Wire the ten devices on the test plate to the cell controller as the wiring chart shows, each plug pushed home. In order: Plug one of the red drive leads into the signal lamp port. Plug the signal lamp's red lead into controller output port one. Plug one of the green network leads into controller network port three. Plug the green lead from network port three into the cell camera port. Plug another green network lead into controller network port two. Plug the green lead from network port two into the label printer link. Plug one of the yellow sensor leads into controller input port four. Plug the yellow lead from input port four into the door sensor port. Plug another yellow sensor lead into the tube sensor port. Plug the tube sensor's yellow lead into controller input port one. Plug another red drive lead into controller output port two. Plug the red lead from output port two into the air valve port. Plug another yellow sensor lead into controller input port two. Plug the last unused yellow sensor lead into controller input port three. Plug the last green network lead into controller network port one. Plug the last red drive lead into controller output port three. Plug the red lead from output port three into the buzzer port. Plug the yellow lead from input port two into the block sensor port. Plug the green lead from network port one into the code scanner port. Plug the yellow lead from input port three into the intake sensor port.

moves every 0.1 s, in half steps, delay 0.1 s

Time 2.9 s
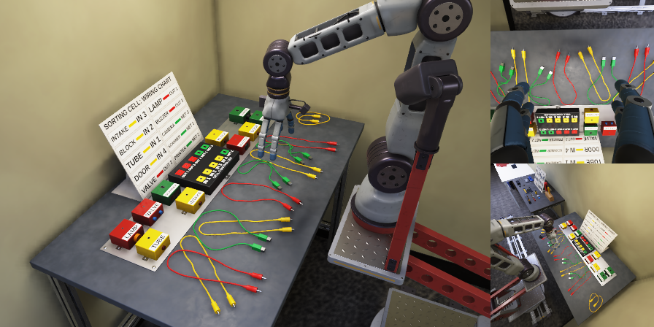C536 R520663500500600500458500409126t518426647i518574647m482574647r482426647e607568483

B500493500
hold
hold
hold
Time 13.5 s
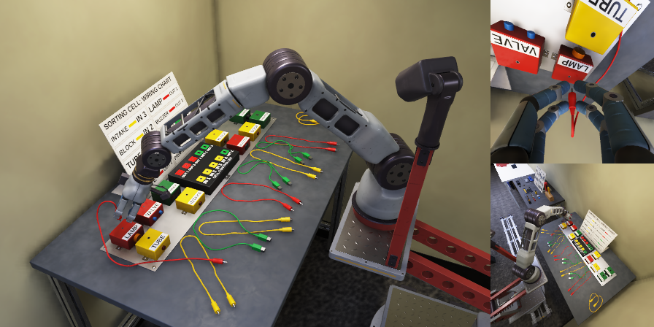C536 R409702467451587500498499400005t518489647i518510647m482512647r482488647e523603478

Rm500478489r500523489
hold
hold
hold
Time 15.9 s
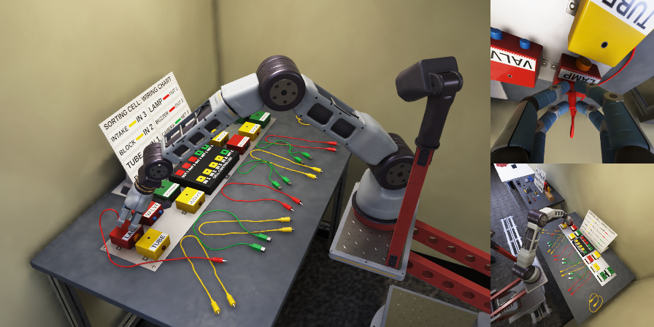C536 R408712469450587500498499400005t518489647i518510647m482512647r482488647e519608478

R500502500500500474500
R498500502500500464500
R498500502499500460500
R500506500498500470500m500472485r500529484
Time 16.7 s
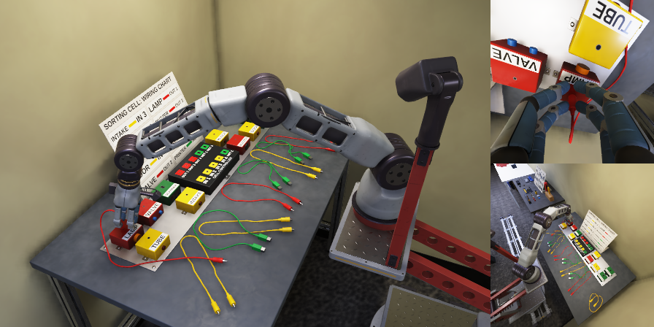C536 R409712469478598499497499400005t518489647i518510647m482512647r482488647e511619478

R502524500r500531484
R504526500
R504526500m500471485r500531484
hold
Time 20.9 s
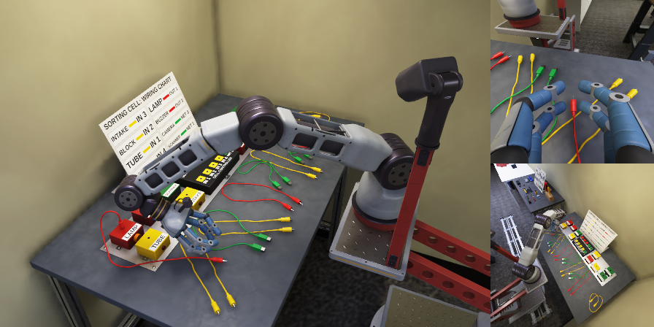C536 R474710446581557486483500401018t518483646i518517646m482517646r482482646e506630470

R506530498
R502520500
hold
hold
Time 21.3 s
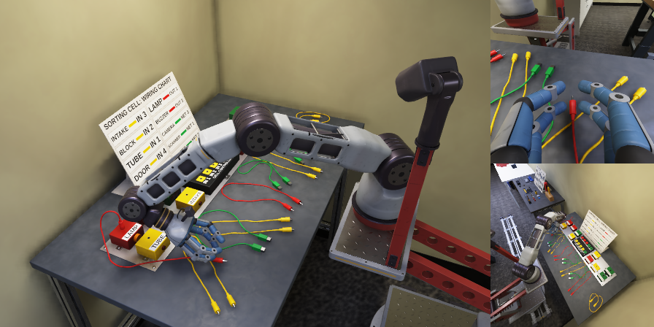C536 R475716445582555486483500402018t518483646i518517646m482517646r482482646e504635470

hold
hold
R500508500500500498500
R500516500
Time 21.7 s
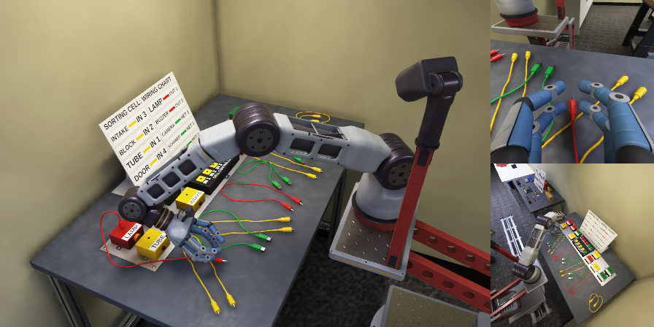C536 R475716445582555486483500402018t518483646i518517646m482517646r482482646e504635470

R498522500
R498524498498500500500
R500522500
R500514500t500501500i500499500m500499500r500501500
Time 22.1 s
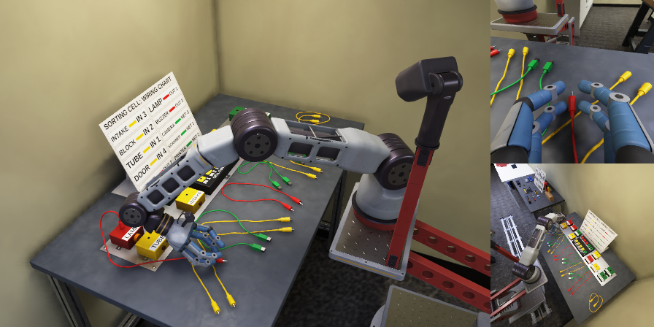C536 R475721445583554485483500402018t518483646i518517646m482517646r482482646e503638469

R500506504t500503499i500496499m500497499r500504499
R501502508t500507498i500490497m500491497r500510497
R503500510t500501500i500499500m500499500r500501500
R501502510t500498501i500502501r500498501
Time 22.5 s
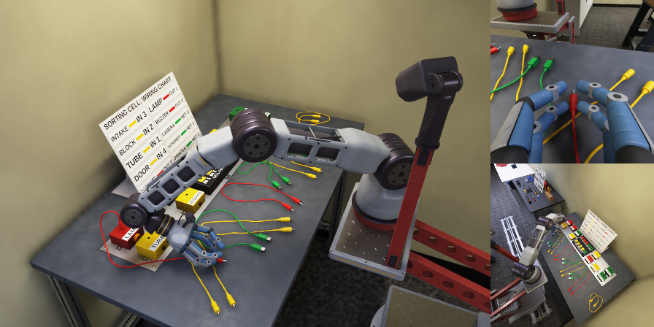C536 R475722446583554485483500402009t518487645i518512645m482513645r482488645e502639470

R501504510i500505502m500504502r500495502
R501506508r500497501
R502508504r500499500
R500508502
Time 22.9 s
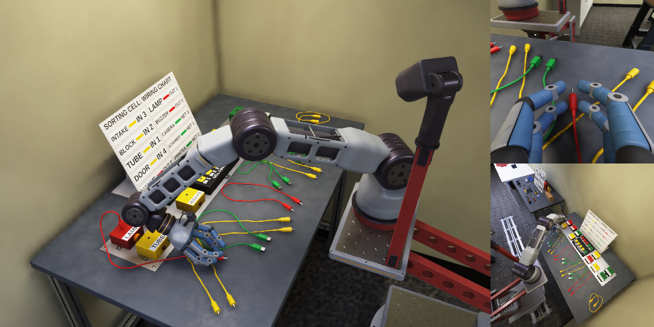C536 R475723448583554485483499402015t518484647i518515647m482516647r482484647e502639471

R500506500
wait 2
R498502498m500499500
R496500498
Rr500500501
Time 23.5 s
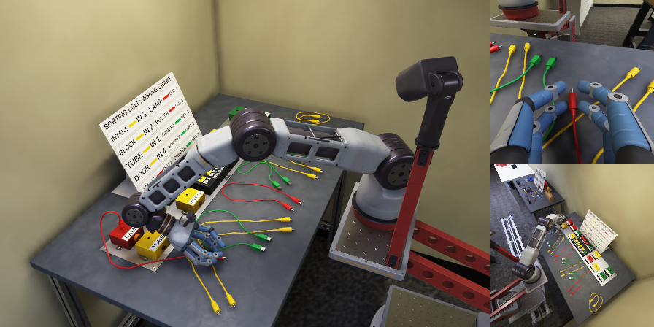C536 R475723448583554485483499402016t518484647i518516647m482516647r482484646e502639471

hold
Rt500502500i500498500m500498500r500501500
Rt500505500i500495500m500495500r500504500
Rt500505500r500506500
Rt500505500i500494500m500495500
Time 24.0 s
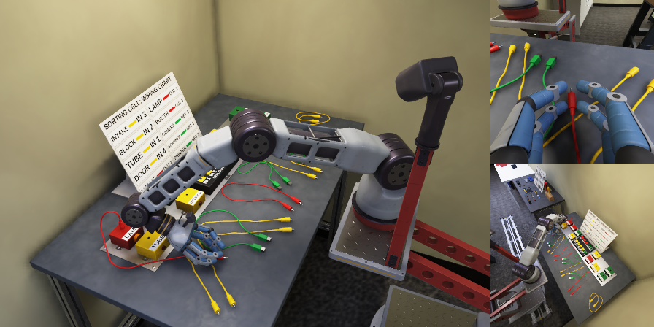C536 R475723448583554485483500402010t518487647i518513647m482513647r482485647e502640471

Rt500505500i500494500m500500499r500500499
Rt500505500i500494500m500500499r500500499
Rt500505500i500495500
Rt500503499i500495498m500493498r500508498
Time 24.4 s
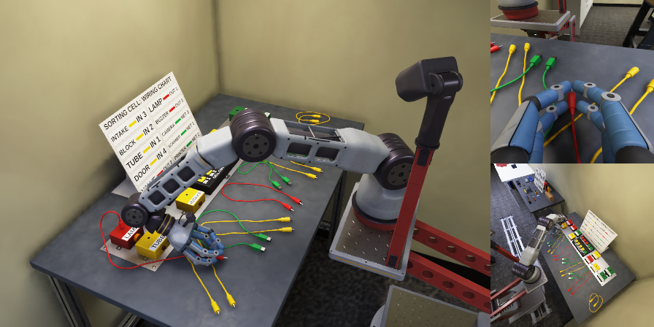C536 R475723448583554485483500402000t518492647i518507647m482514647r482485647e502640471

Rt500507496i500489494m500486495r500514495
Rt500504497i500492495m500489496r500512496
Rt500500499i500500499m500494499r500507499
R500496500t500497500i500504500m500498500r500504499
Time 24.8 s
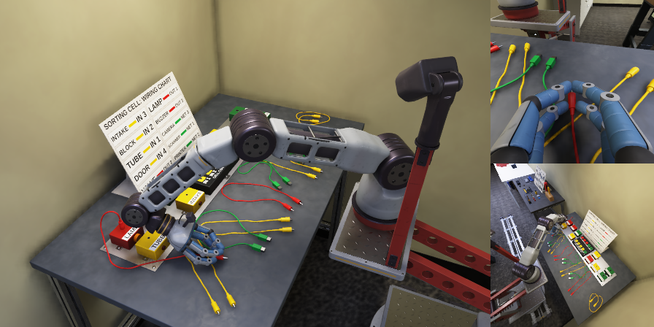C536 R475723448583554485483500402000t518493646i518505646m482512646r482487647e502640471

R500488500t500497501i500505501r500503500
R500474500r500504499
R500460500m500496499r500505499
R500458500m500495499
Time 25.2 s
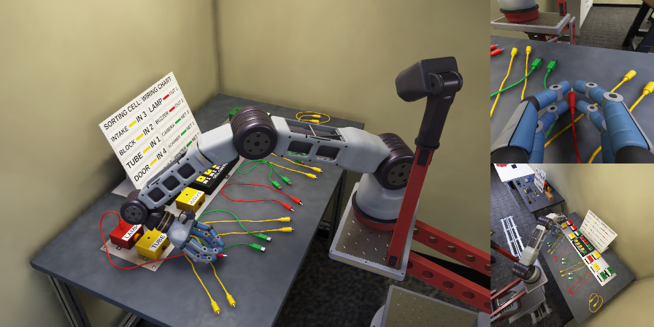C536 R475719448583554485483500402004t518490647i518510647m482513647r482486648e502638471

R500466500r500506498
R500482500m500494498r500506498
R500494500m500493498r500507498
Rr500508498
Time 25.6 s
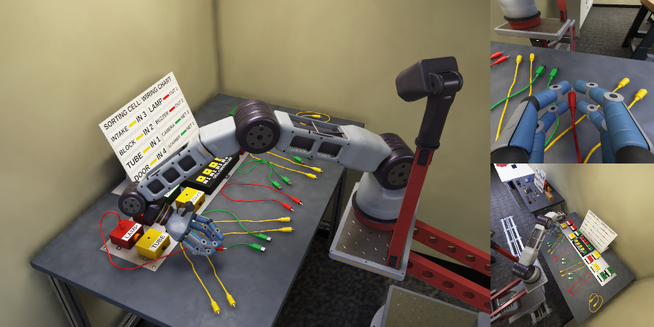C536 R475713448583554485483500402004t518490647i518510647m482513648r482487648e504634471

Rm500492497r500508497
R500500502
R497492508504502504500m500491497r500509496
R495482518507504511500m500491496
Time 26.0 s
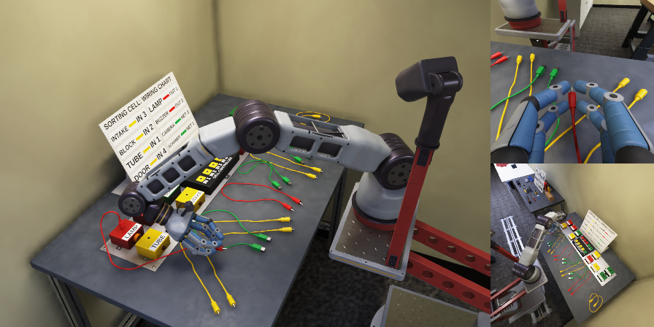C536 R475713448583554485483500402004t518490647i518510647m482513648r482487648e504634471

R490466535511508521500m500490496
R484452553514512529500r500510496
R480440565520514537500m500490496
R477434573523516542500m500489496r500511496
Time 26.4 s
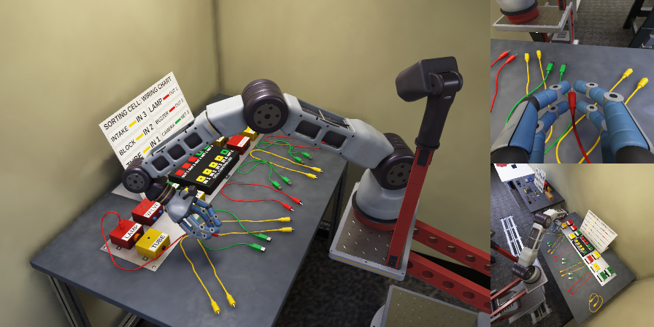C536 R472705457571569485475505403004t518490647i518510647m482513647r482487648e509622476

R475430577525518544500m500489495r500511495
R475434577525518544500m500488495r500512495
R475442579523516544500
R473454580523516544500r500512495
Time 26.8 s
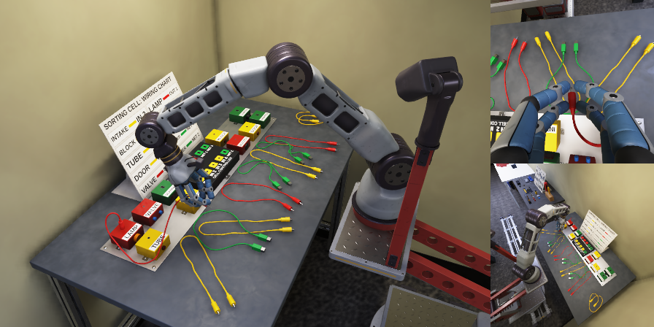C536 R466692474543590492459512410004t518490647i518510647m482513647r482487647e524601483

R470470586525516544500m500487495
R468484590525516544500r500513495
R466498596525516544500m500486494r500513494
R464506598525518546500r500514494
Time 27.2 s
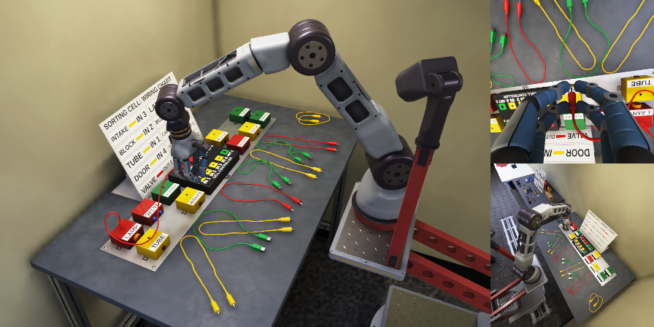C536 R458686494512599506444512418004t518490647i518510647m482513647r482488647e537590488

R462508598525518546500m500485494
R462508598525516544500r500514494
R462512596525516542500r500515494
R464516592523516542500m500484494
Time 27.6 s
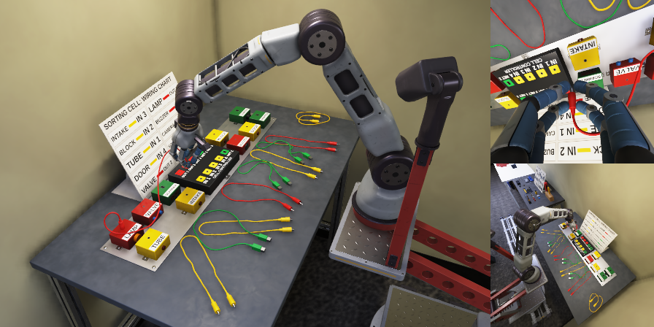C536 R449688516481595525431505428004t518490647i518510647m482513647r482488647e544585493

R469526574518512535500m500484493r500515493
R476538555514510527500m500483493r500516493
R486550531509506515500
R493554514504502506500m500483492
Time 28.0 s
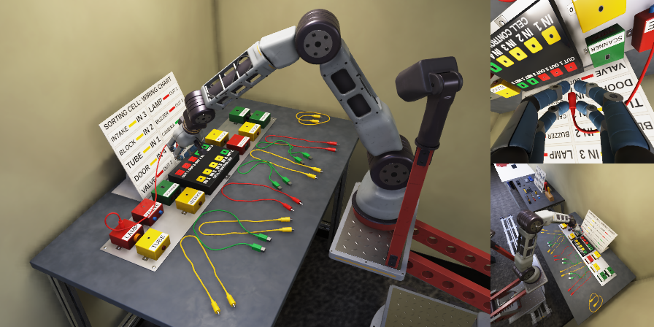C536 R443694532464585538424497435004t518490647i518510647m482513647r482488647e543586496

R498542506m500482492r500517493
R500526502
R500512500m500482492
Rm500481492
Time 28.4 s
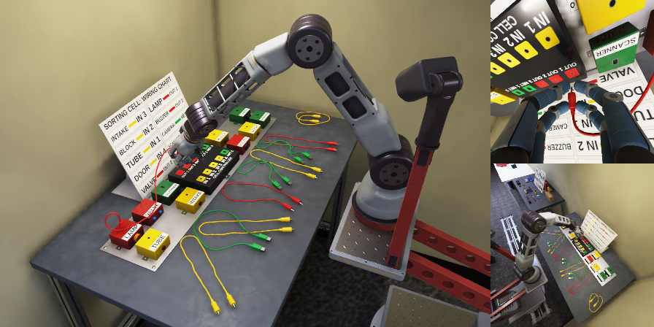C536 R442701533462584539424496435004t518490647i518510647m482512647r482488647e538589497

Rr500518492
Rm500481491
R500502500m500480491r500519492
R500510500
R498520500500500502500
R496528498r500520491
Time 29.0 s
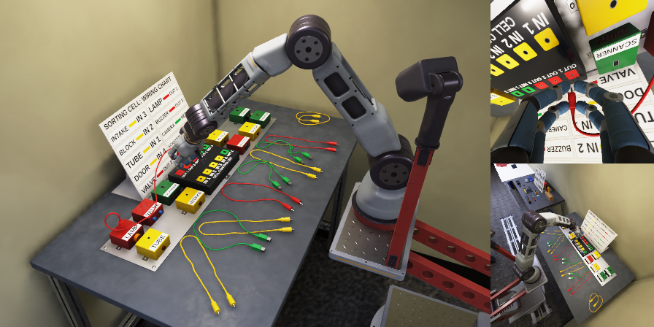C536 R442703533462584539424496435004t518490647i518510647m482512647r482488647e537590497

R496532498m500479491
R498530500m500479490r500521491
R500524500
R502516500
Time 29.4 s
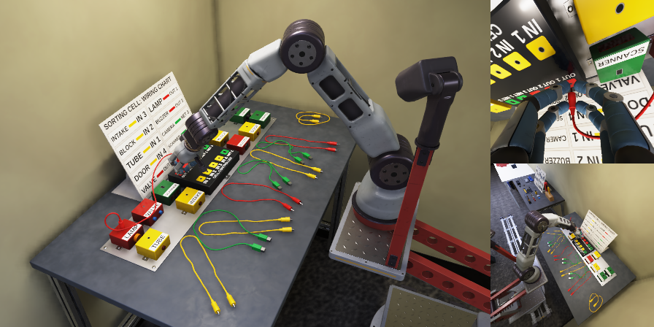C536 R441709533462584539424496435004t518490647i518510647m482512647r482488647e534593498

R500514500m500478490r500522490
R500510500
R500508500m500478490
Rm500478489r500523489
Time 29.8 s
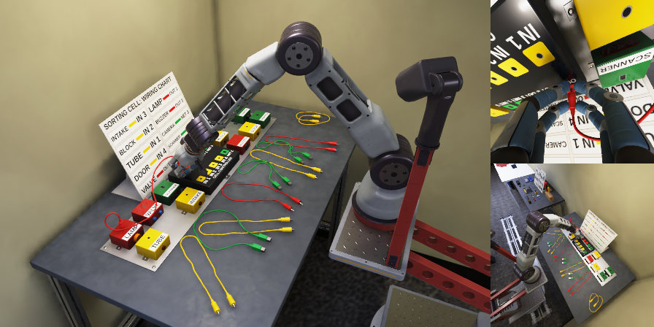C536 R441712533462583539424496435004t518490647i518510647m482512647r482488647e532594498

Rm500477489
hold
hold
R500502502491500491500r500524489
R500500504481500485500m500476489
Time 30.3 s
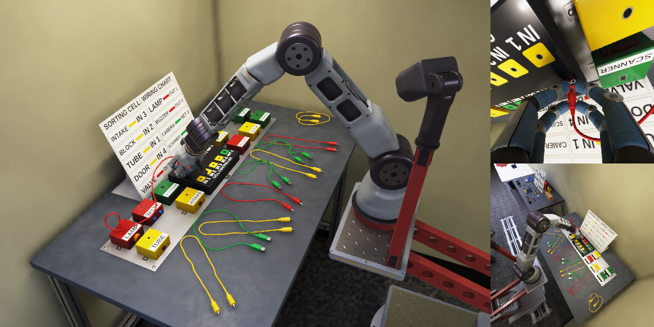C536 R441712533461583540424496435004t518490647i518510647m482512647r482488647e532594498

R500498504475500478500m500476488
R500498502472498476500r500524488
R500502500471498478500
R500506500477498480500m500475488r500525488
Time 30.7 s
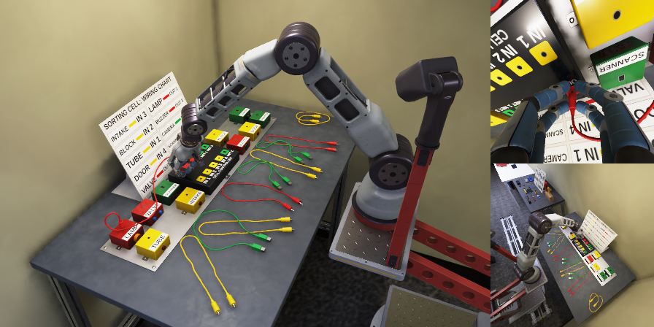C536 R441711533474593525424496435004t518490647i518510647m482512647r482488647e531595502

R500508500485498487500
R500512500
R502518500
R502520498m500475487r500526487
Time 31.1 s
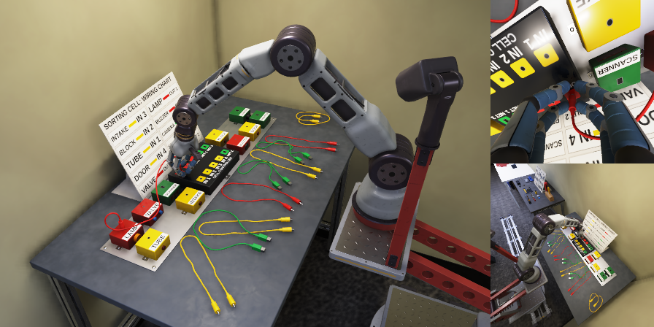C536 R441712533482597514424495435004t518490647i518510647m482512647r482488647e529598505

R502522498m500474487
R502524498
R502522498
R502514500
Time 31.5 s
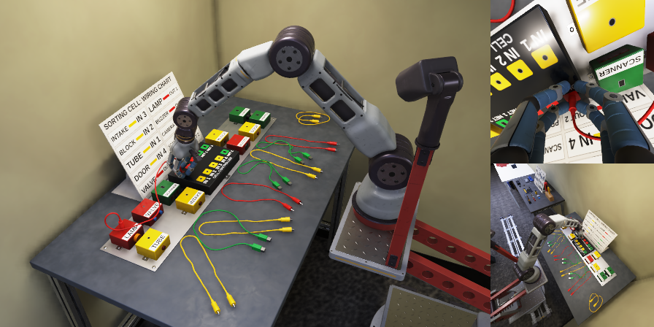C536 R442714532481597514424495435004t518490647i518510647m482512647r482489646e528599505

Rm500473487r500526488
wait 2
R502508500m500472487r500527488
R500502502t500501500i500499500m500476489r500523490
R500500502t500505500i500496500m500492498r500507498
Rt500504500i500497500m500495499r500504499
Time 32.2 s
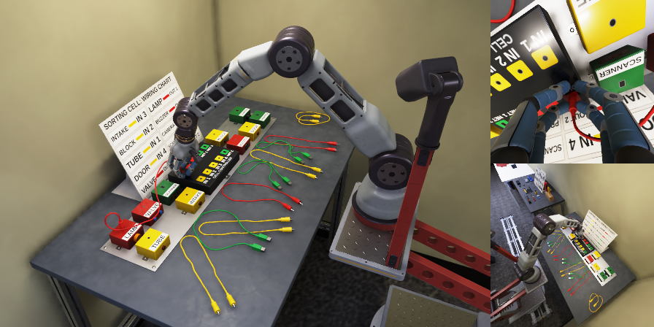C536 R442713532482597514424495435004t518490647i518510647m482513647r482489647e528599505

Rt500495500i500504500m500498499r500500499
Rt500490500i500509500m500502498r500496499
Rt500488500i500511500m500505498r500493499
Ri500508500m500506498r500492499
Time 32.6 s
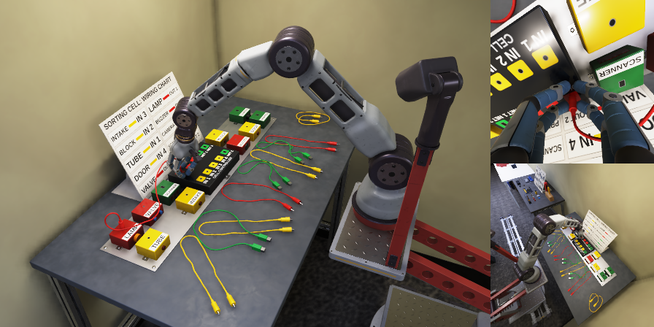C536 R442714532482597514424495435007t518488647i518512647m482514647r482487647e528599506

Rm500505499r500495500
Rm500503500
Rm500501501
hold
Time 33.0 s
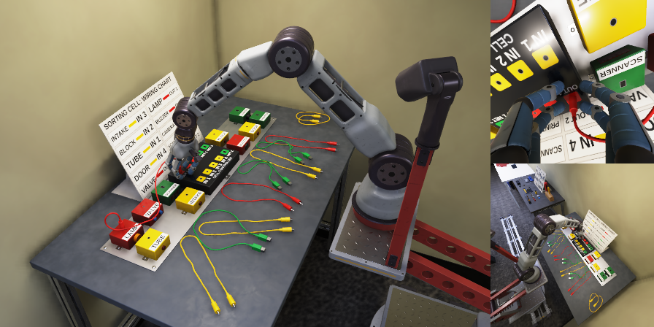C536 R442714533482597514424495435023t518481647i518519647m482520646r482480646e528599506

hold
R500490500
R500478500
R500458500
R500444500498500498500
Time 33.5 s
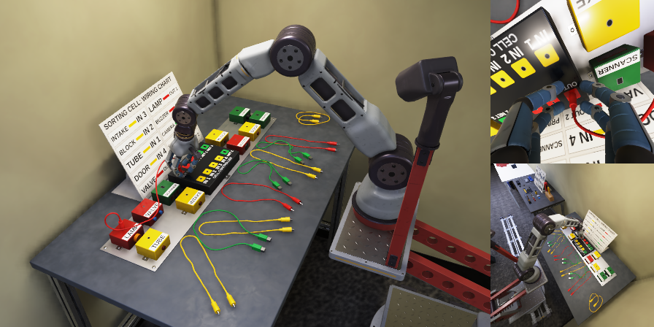C536 R442710533482597513424495435023t518481647i518519647m482520646r482480646e529598505

R512434501494502496500
R530434500489502491500
R554442500481502485500
R576458499471502478500t500502499i500498499m500498500r500501500
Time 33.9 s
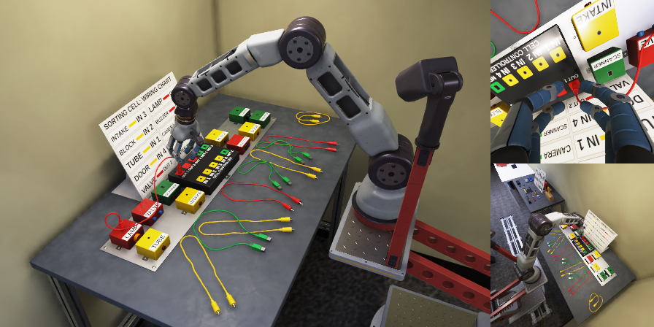C536 R446696532487599508423495436023t518481647i518519647m482520646r482480646e535593505

R594470498464504472500t500503499i500497499
R606480497460504467500t500506498i500492497m500493498r500507498
R608490499458504467500t500501500i500499500m500499500r500502500
R606500499456506467500t500502499i500496499m500495499r500504499
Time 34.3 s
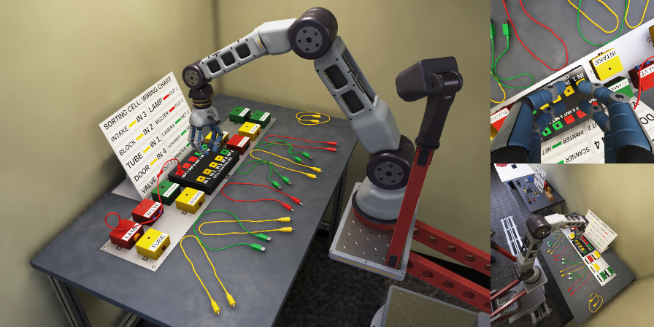C536 R468690531507598481421494440014t518485646i518515645m482516646r482483645e542589510

R604514499456504467500t500497501i500503502m500502501r500499501
R604530501458504465500r500499501
R602540501458504465500t500498501i500503501
R602546501456504465500
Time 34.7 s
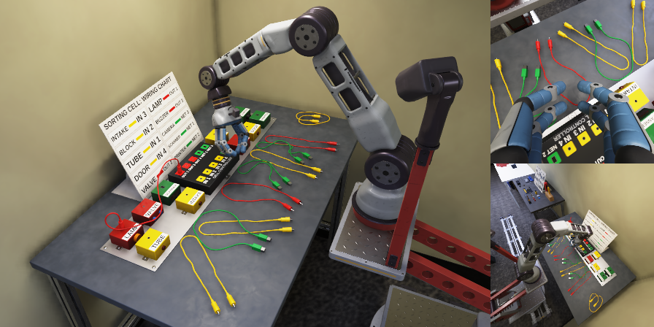C536 R491693530528583452417495444018t518483646i518516647m482517646r482483646e543591519

R602550501456504467500
R598552500458504467500
R584554500464504472500
R568556500471502478500
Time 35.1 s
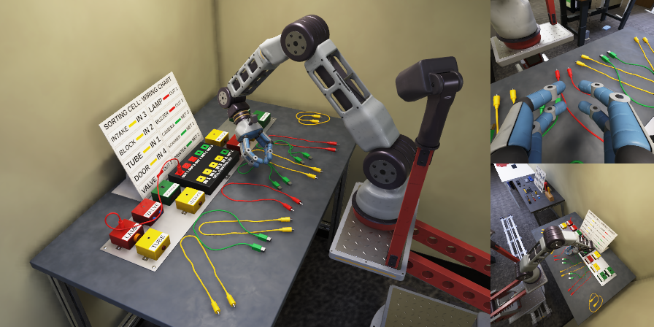C536 R513703529542555428414498448019t518483647i518517647m482517646r482483647e540600533

R546552499483500485500
R524546500491500491500
R508534501
R502522500
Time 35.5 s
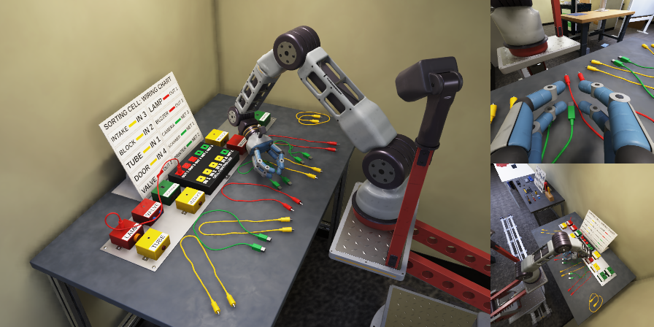C536 R521714529546542422414500449019t518483647i518517647m482517646r482483647e536611542

hold
R500502500
hold
hold
R498508502500496500500
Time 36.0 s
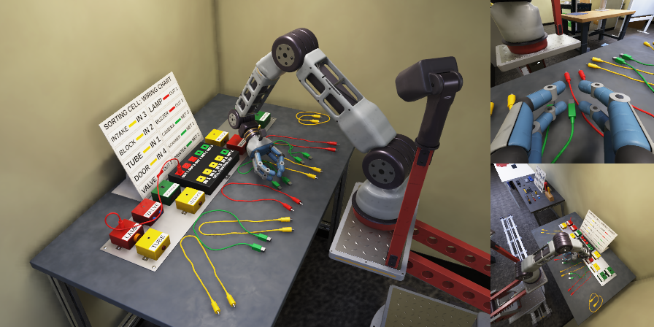C536 R521715529546542422414500449019t518483647i518517647m482517646r482483647e535612543

R498516504500494500500
R500524504500494500500
R500526502500496500500
R500522500
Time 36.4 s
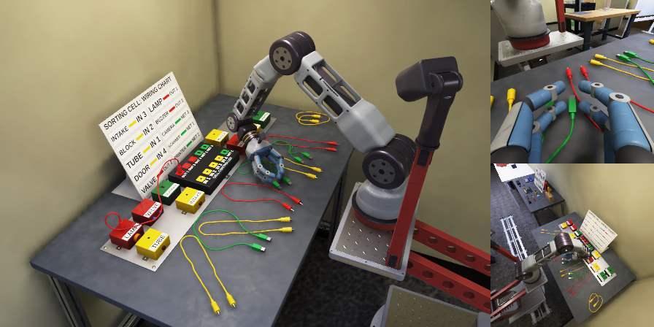C536 R521719530549542424416500446019t518483647i518517647m482517646r482483647e533615544

R500514500t500501500i500499500m500499500r500501500
R504506502t500503499i500495499m500496499r500505499
R506502504t500501500i500499500m500499500r500501500
R506504504t500503499i500496499m500496499r500504499
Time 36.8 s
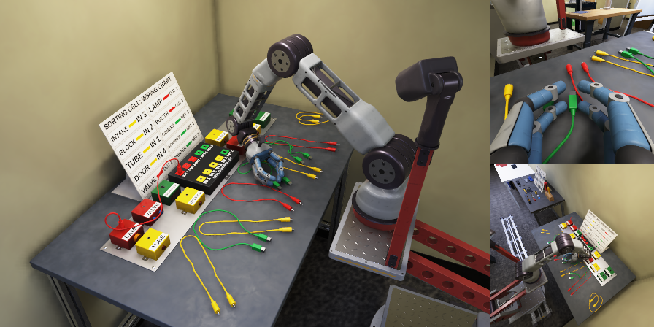C536 R522722530549542424416500446015t518484646i518515646m482516646r482485646e531618545

R504506502t500500501i500501500m500501500r500499500
R502508502
R502508500i500502501m500501501
R500506500t500499500
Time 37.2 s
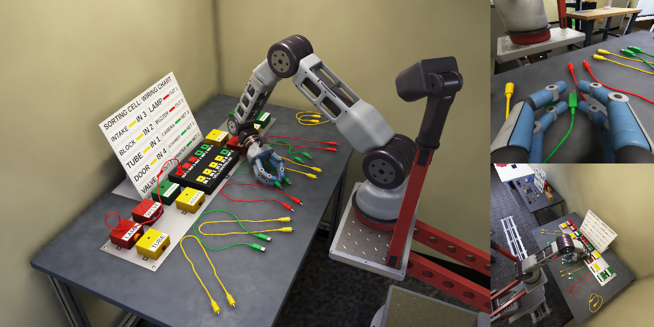C536 R522723531549542424416500446015t518485647i518515646m482516646r482485646e532618545

Rr500499501
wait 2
R500502498m500501500
Rt500502500i500498500m500498500r500501500
Rt500505500i500494500m500495500r500505500
Rt500505500
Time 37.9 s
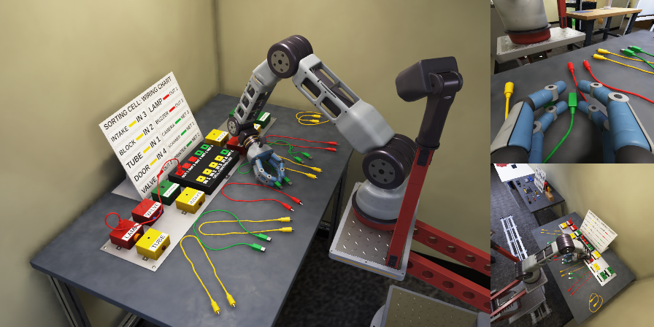C536 R522723531549542424416500446016t518484647i518516647m482515646r482484647e531618545

Rt500505500i500494500m500495500r500505500
Rt500505500i500494500m500500499r500500499
Rt500505500i500494500m500500499r500500499
Rt500505500i500494500
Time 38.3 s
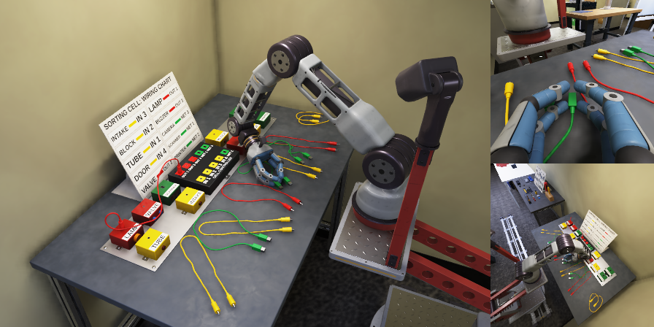C536 R522723531549542424416500446003t518490647i518510647m482514647r482486647e531618545

Rt500503498i500494497m500492498r500508498
Rt500507495i500488493m500485494r500515494
Rt500505497i500492495m500488496r500513496
R500500500t500500499i500500498m500493498r500507498
R500496500t500497501i500505501m500497500r500503500
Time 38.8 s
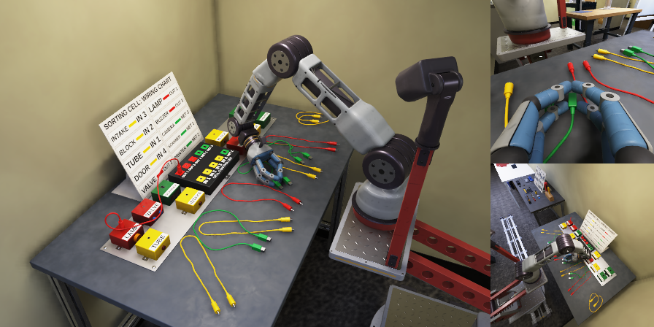C536 R522723530549542424416500446000t518493646i518505646m482513646r482487646e531618545

R500490500t500497501
R500474500
R500460500m500495499r500505499
R500458500t500499500i500501500m500494499
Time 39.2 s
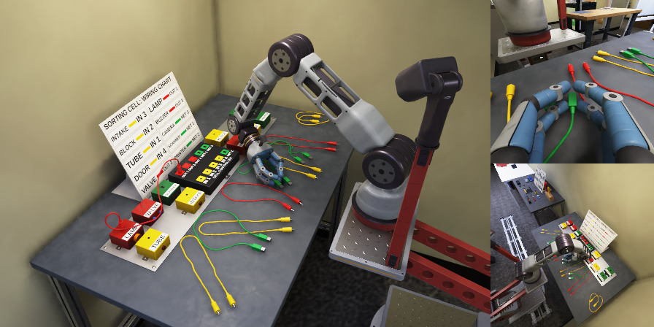C536 R522721530549542424416500446003t518491647i518509646m482514648r482486647e532616545

R498468500m500494498r500506498
R500482500m500493498r500507498
R500494500
Rm500492497r500508497
